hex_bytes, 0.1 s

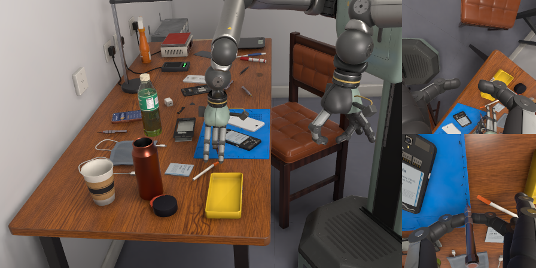R -8 717 1183, -8 100 2, -15 1 -99, 5, tips 0 -13 129, 23 81 144, 0 10 131, -23 81 144. L 266 553 884, -17 98 -8, -91 -18 -37, 26, tips 0 23 129, 23 -102 129, 0 -21 131, -23 -102 129. Base. Camera 770, -4 49 87, 100 8 0

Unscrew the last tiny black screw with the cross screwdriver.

7FF8107FF800800800FFF800800800800800800800800800800800800800800800800800800CA1800800800800800800800800800800800800800800800
